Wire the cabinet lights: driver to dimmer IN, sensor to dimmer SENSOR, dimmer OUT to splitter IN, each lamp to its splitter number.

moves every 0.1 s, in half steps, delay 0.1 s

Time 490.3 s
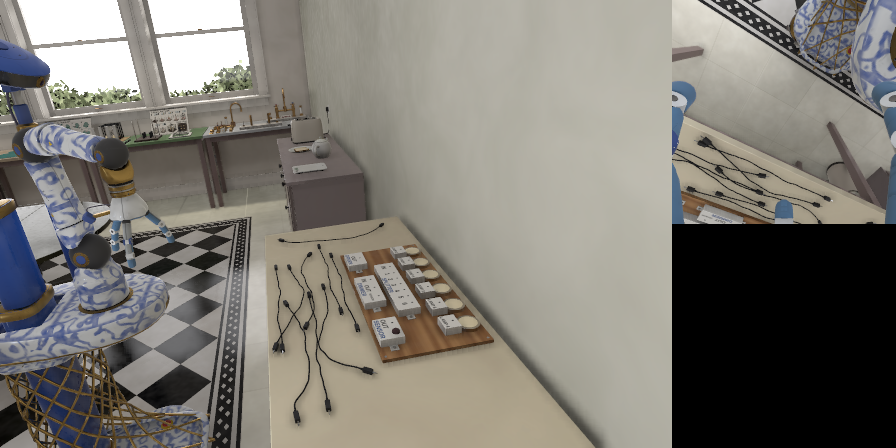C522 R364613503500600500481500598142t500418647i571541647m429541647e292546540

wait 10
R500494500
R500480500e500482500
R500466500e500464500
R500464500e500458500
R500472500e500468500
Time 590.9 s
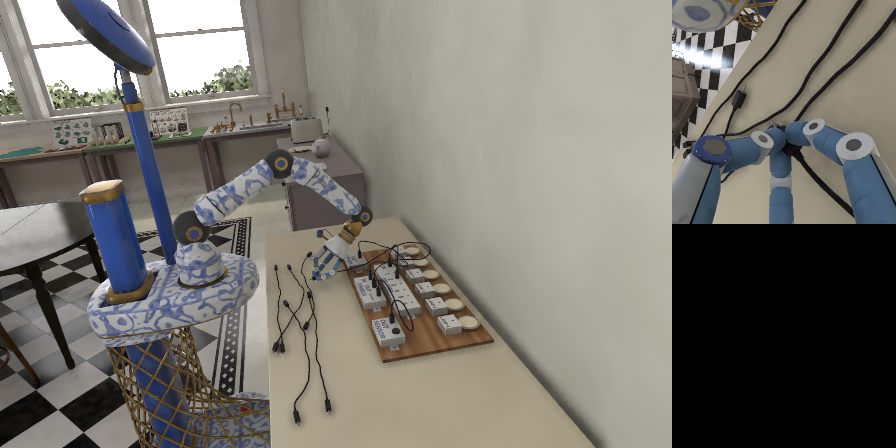C522 R469679571433567469561574528005t500493644i512503645m489503645e449585586

R511472509500500498500m516496492
R523442520502500494500
R532414528506502480500
R541398535511506467500
R551394542515508455500
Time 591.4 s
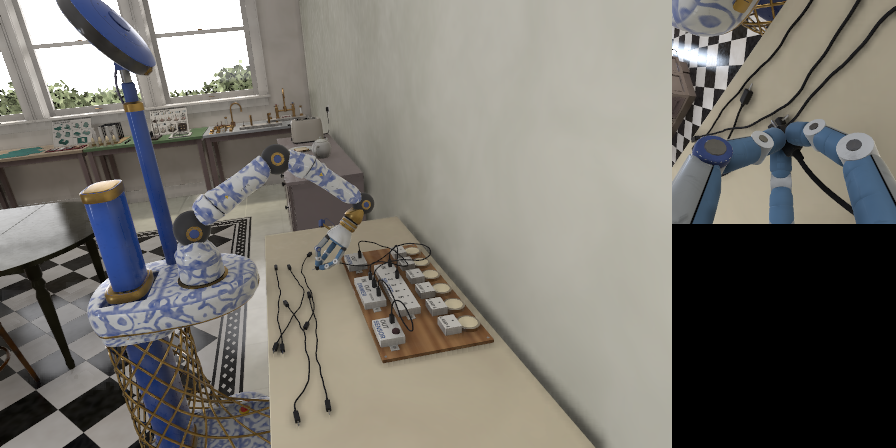C522 R473668574437572470566569530005t500493645i512503645m489503646e445579585

R559400547518508449500i484497492m517496491
R568414553518510445500t500502499
R580430558518510445500i485497492
R589448565518510445500m516497492
R595464567518508443500m516497491
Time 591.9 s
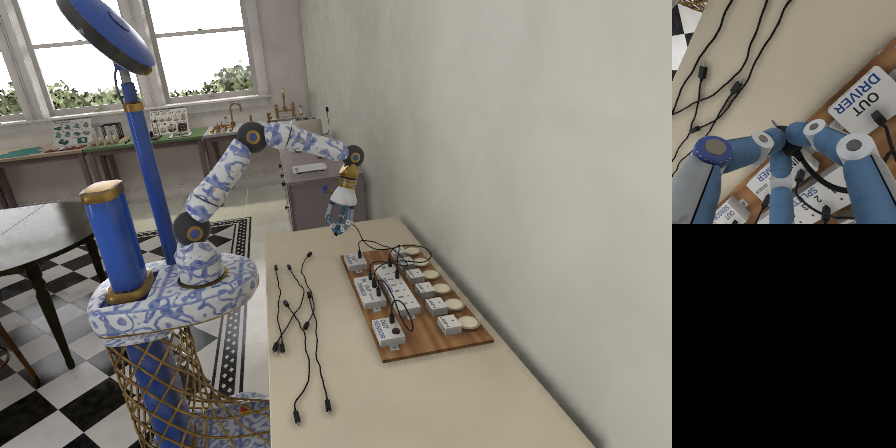C522 R491644588475596487591527530005t500493645i512504646m489504646e431561581

R597474568518508443500i484497491m517497491
R597480568518508443500
R603486566518510443500e490500521
R606496560518508443500t500501499e498508526
R605522546518508445500
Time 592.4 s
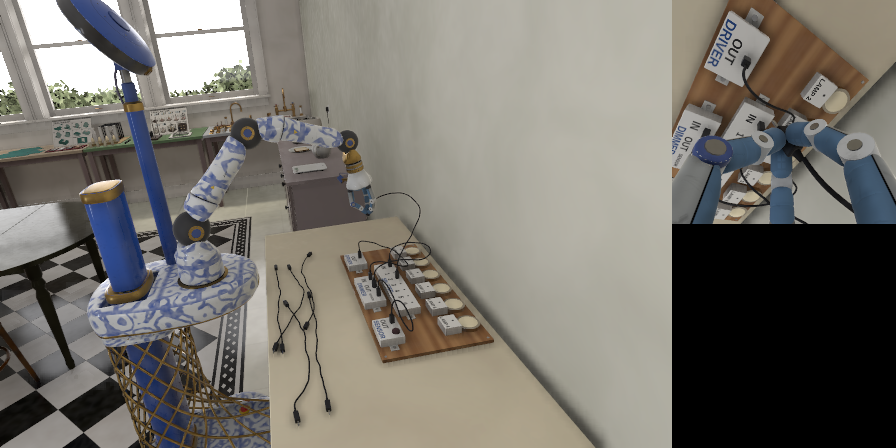C522 R519637607525597503594475522005t500493645i512504645m489504646e427559584

R600550530516508449500
R569586515511504465500
R540612507506502478500
R516616499
R504606498502500496500
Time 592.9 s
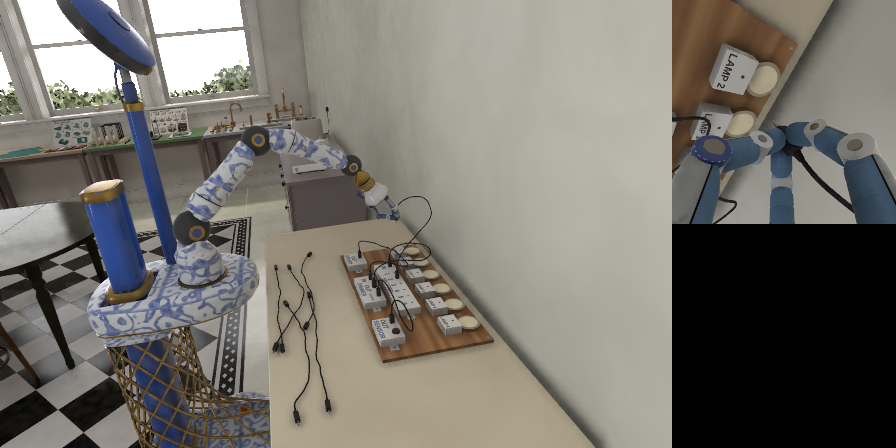C522 R541652614557581511580442512005t500492644i512504645m489504646e434567590

R500584498i483498492
R500564498i483498491
R500536498
Rm518497490
R498500500
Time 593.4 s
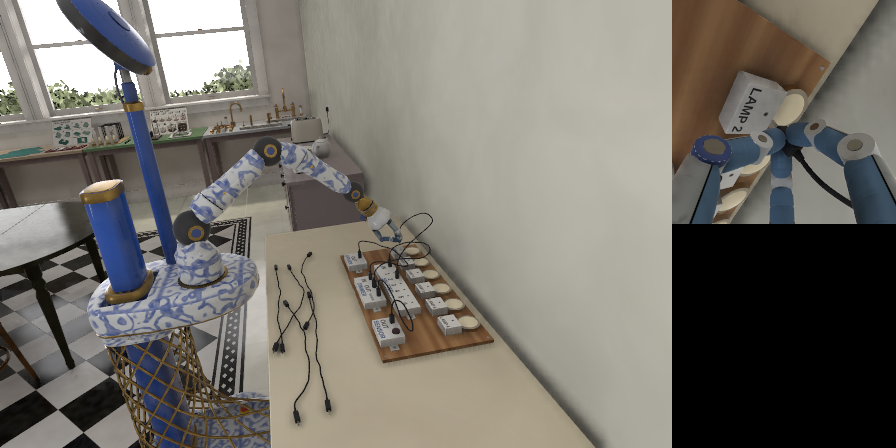C522 R542671614559580512579440511005t500492644i512504645m489504646e440575591

hold
Rt500501500
hold
hold
hold
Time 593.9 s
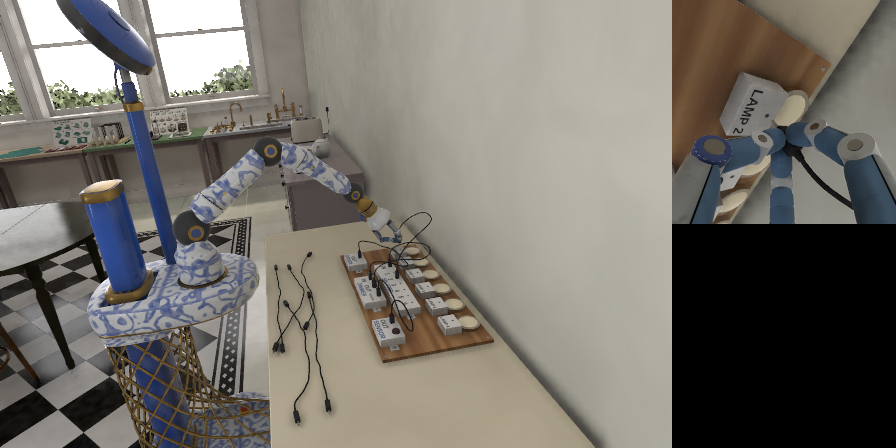C522 R542671614559580512579440511005t500492644i512504645m489504646e440575591

hold
R502510498496500496500
R502520498495500492500
R502518498
R502512496498500498500
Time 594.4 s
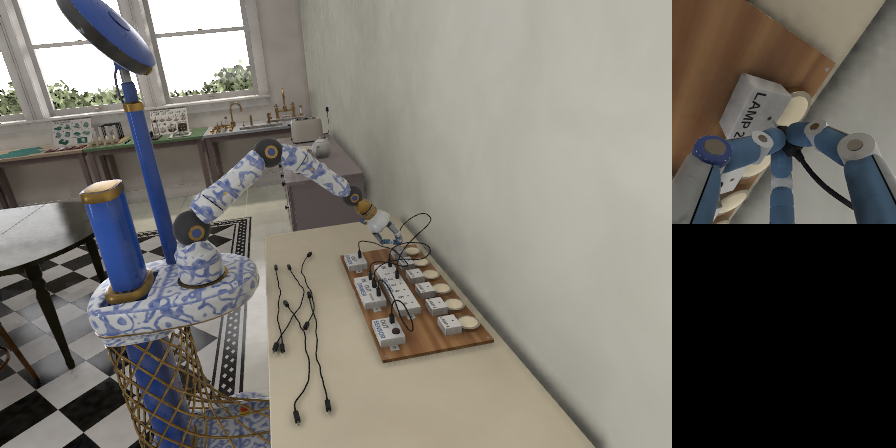C522 R542674614561578510577438513005t500492645i512504645m489504646e440577593

R502512496
R502514500
R500510500
hold
Ri482497491
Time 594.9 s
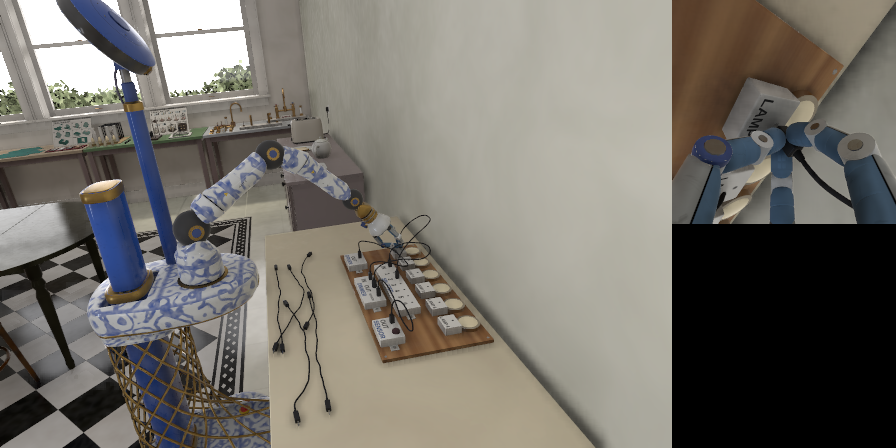C522 R543677614562578510577437513005t500493644i512504645m489504646e441579594

hold
Rt500502499i479495488m521495487
R500504500t500503499i478494487m522494486
R498506500i478495487m522495487
R498510500
R500512500
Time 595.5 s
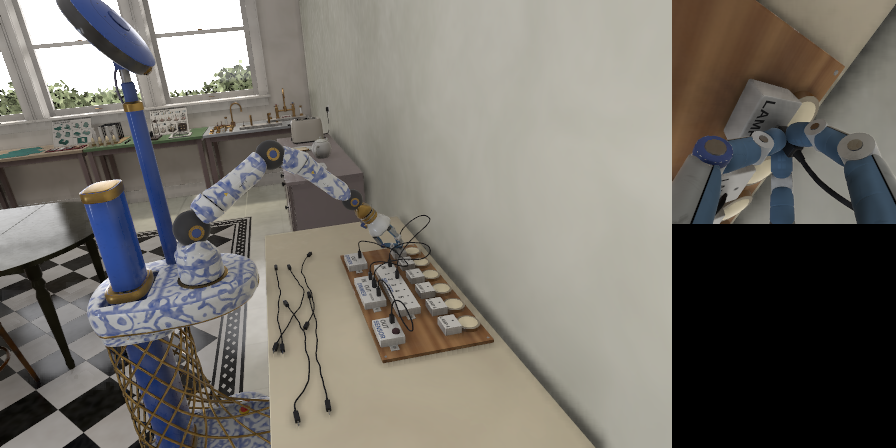C522 R543677614562578510577437513004t500493644i512504645m489504645e441579594

R500514500
R500516500
hold
hold
Rm522494486
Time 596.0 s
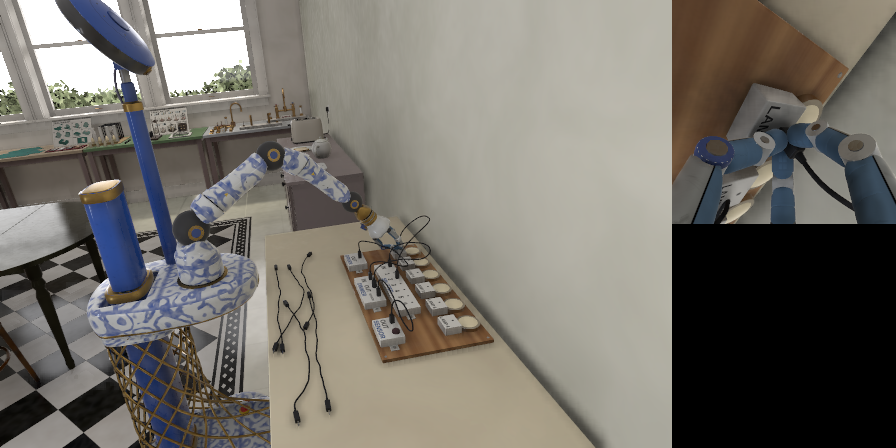C522 R543679614562578510577437513004t500494644i511505645m489505646e442580594

hold
hold
R500504500t500501500i484494491m517494491
R500500500t500501500i494498497m506498497
R500500500t500499500i500501500m500501500
R500498500t500499500i501501500m499501500
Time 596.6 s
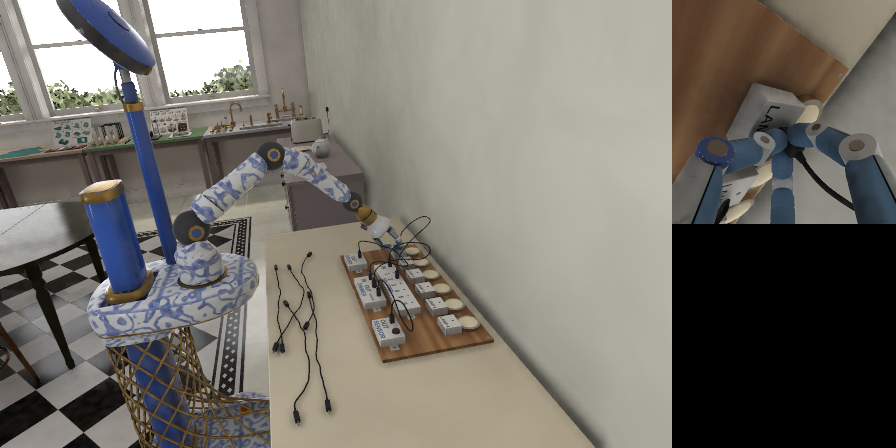C522 R543678614562578510577437513005t500494644i512505645m488505646e442580594

R498494500t500498500i501501500m499501500
R496486500t500497500i501501500m499501500
R492476499t500493501i503503500m497503500
R486464497i502502500m498502500
R472442494t500491501i505503500m495503500
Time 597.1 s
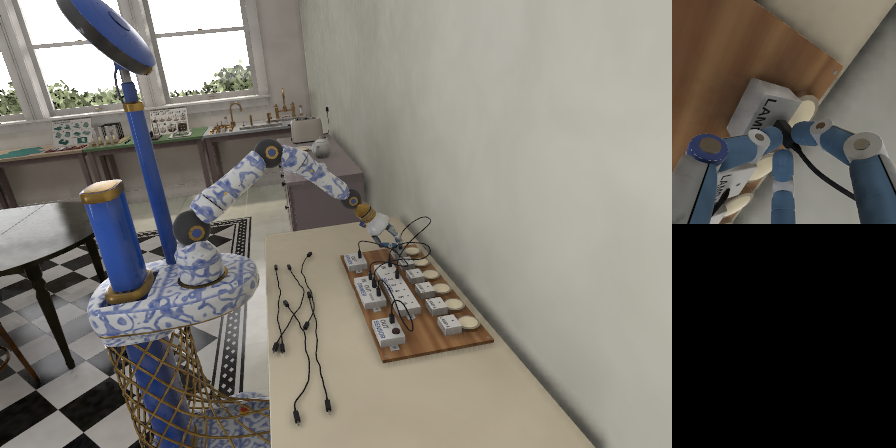C522 R541675614562578510577438513014t500488645i515508646m485508646e440577594

R456420493t500492501m497502500
R442400492t500494501i502502501
R435388489t500497501
R433386489
R439396489
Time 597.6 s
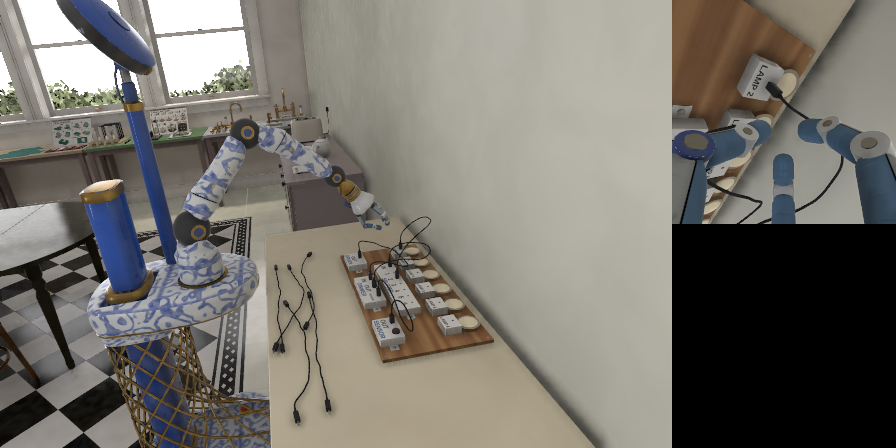C522 R528651611562578510577437513026t500479646i518511647m482510646e425560590

R447410490
R459428491
R476458496
hold
hold
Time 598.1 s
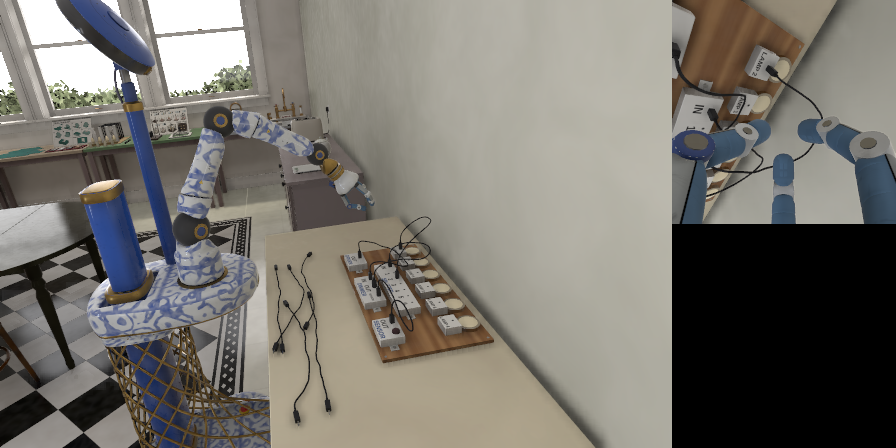C522 R517633609562578510577437514026t500479646i518511647m482510646e408548585

hold
hold
B499495500
B496486500
B492476499
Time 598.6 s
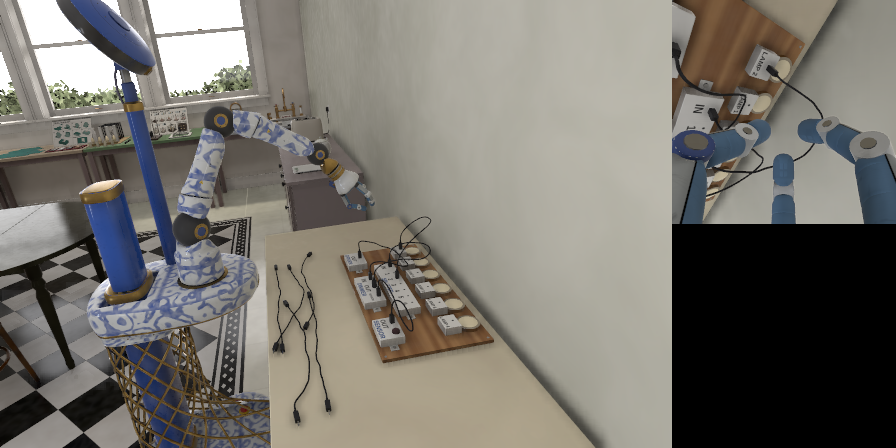C522 R517633609562578510577438514026t500479646i518511647m482510646e408548584

B488468499
B486461499
B484456499
B483454499
B483454499
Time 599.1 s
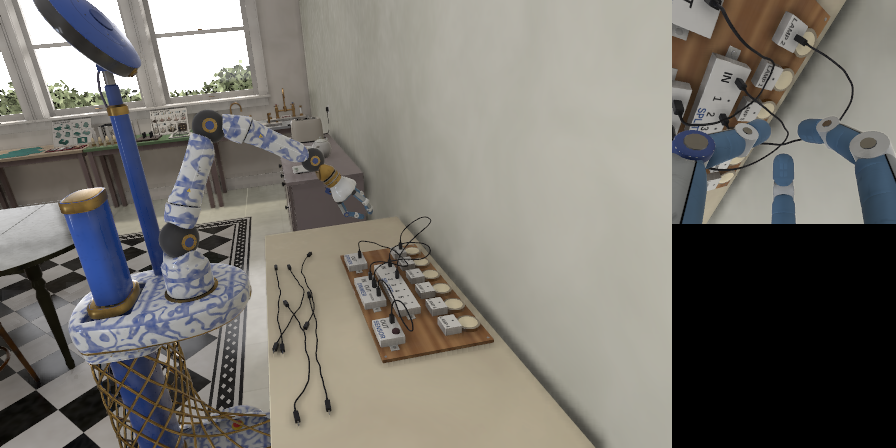C522 R513633587562578510577438513026t500479646i518511647m482510646e405548566

B485456500
B486460500
B488467499
B491475499
R500500502 B495485500
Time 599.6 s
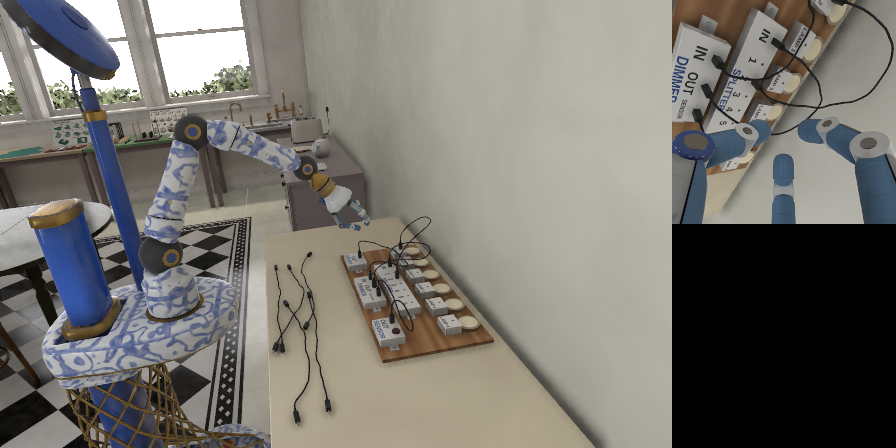C522 R509633564562578510577438513026t500479646i518511647m482510646e400548542

hold
hold
R496502506 B500500500
R476510522504504502500
R455520543510510507500
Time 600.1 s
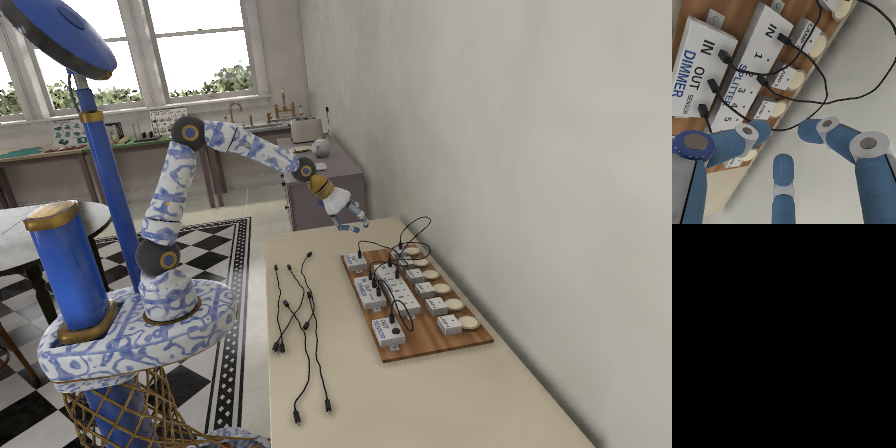C522 R508634563561578510577438513026t500479646i518511647m482510646e400548538

R442526560521524516500
R438532562532538526500
R442530558540548531500
R444528558544550533500
R444528556544550535500
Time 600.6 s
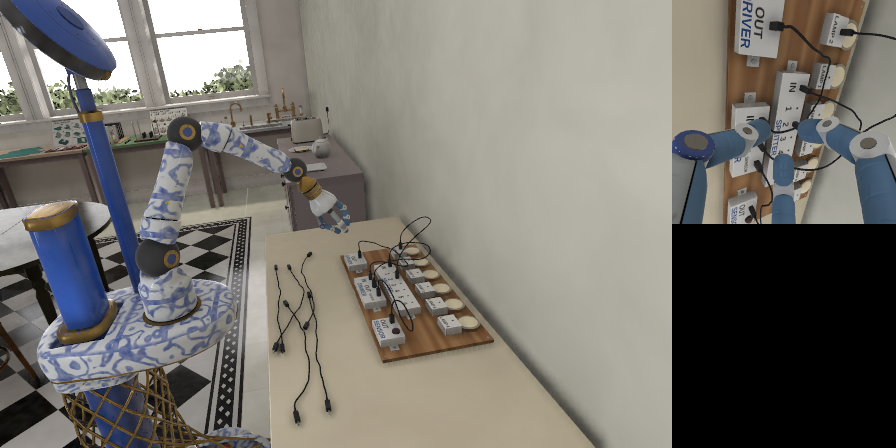C522 R492641578549586514586456473026t500479646i518511647m482510646e395549544

R442528554544550535500
R444528554544550533500
R442528556546550535500
R444528554546550535500
R444528552546550533500
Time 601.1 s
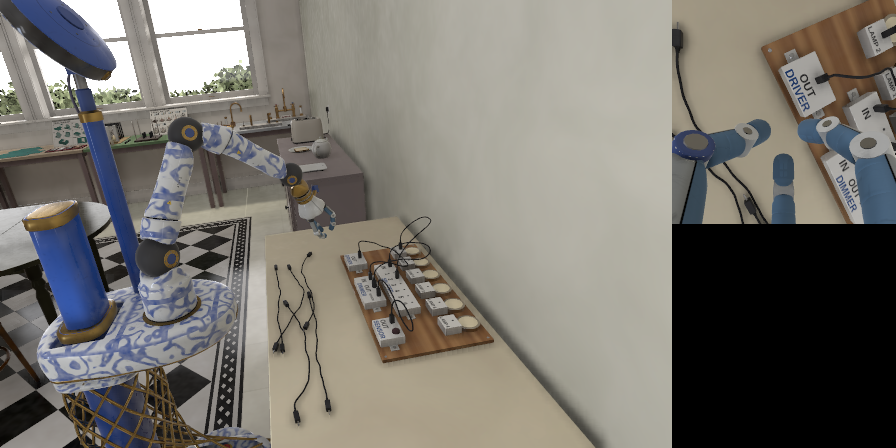C522 R476649593531590531568503426026t500479646i518511647m482510646e395549545

R442530554546550533500
R444530554546550535500
R446532552544550535500e517504493
R446536552544550533500e518508499
R450542553544548533500e519514515
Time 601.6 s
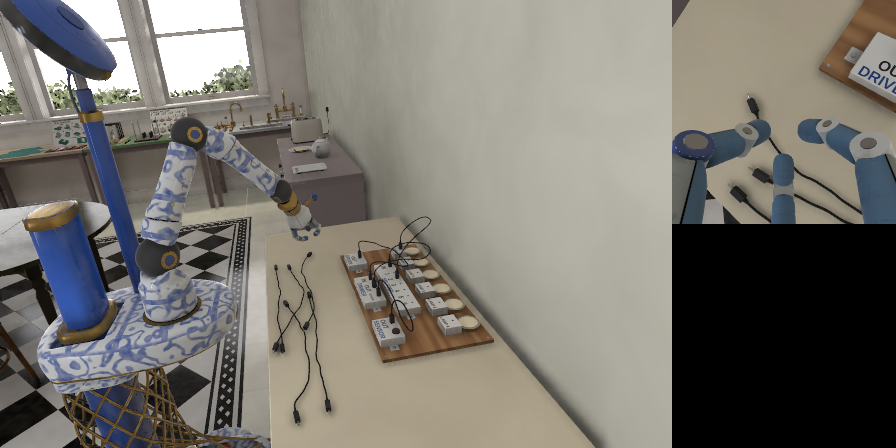C522 R461657609524581554519550416026t500479646i518511647m482510646e397549543

R457546547542546531500e513522539
R467558548536540525500e508536563
R475572548529532520500e509554579
R485574539517520511500
R498562526
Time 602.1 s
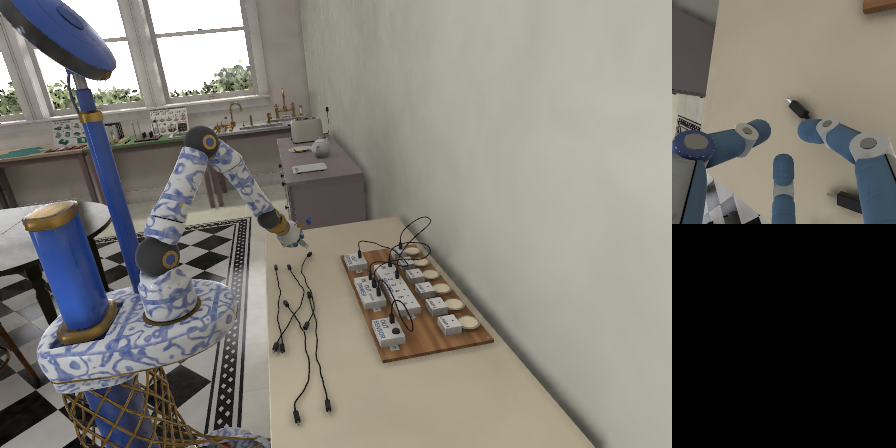C522 R450673622527568568476573436026t500479646i518511647m482510646e401557555

R501536512502502500500
hold
R500502500
hold
hold
R509506513500498500500
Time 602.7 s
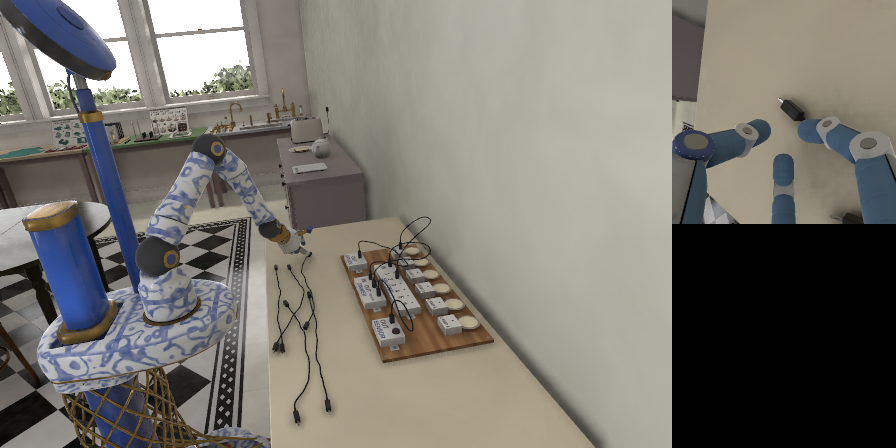C522 R451679624529567568474574438026t500479646i518511647m482510646e402565563

R520514527500494500500
R524522534500494500500
R520526529500494500500
R513524521
R507520511t500501500i499499500m501500501
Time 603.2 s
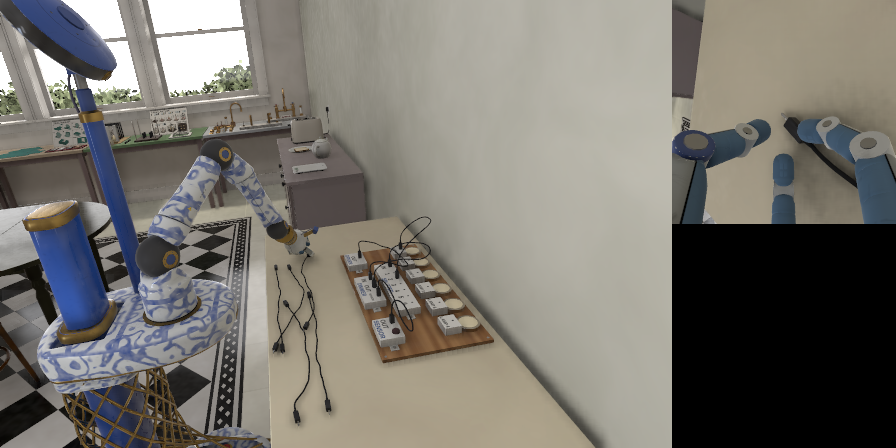C522 R455684631526567569477574437026t500479646i518511647m482510646e407570566

R504518504t500505500i496497500m503498501
R500518502i496497500m504498500
R500514500t500505500i495497500m505498500
R500514500t500505500i495499500m505500500
R502514500t500505500i495500501m504501501
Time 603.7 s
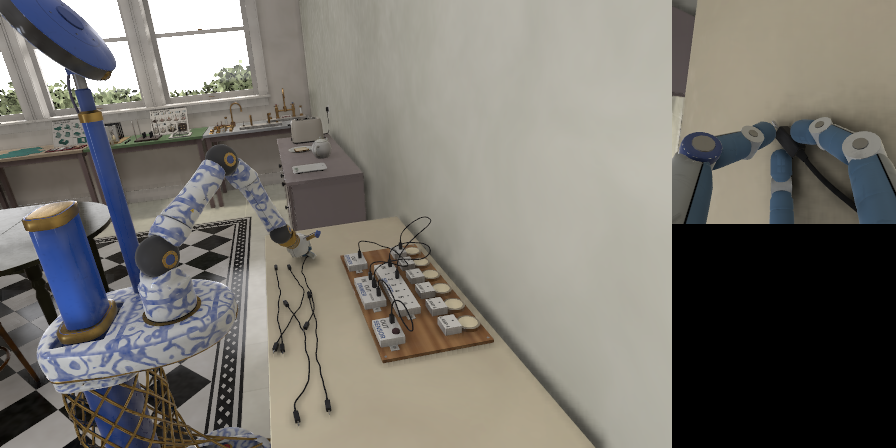C522 R456688632525567570477574437015t500484646i515505646m485505646e409574568

Rt500505500i500504501m500504501
Rt500501499i498504500m502505500
R500508502t500505497i493501497m507502497
Rt500508495i488498495m512499495
Rt500510495i486497493m514497494
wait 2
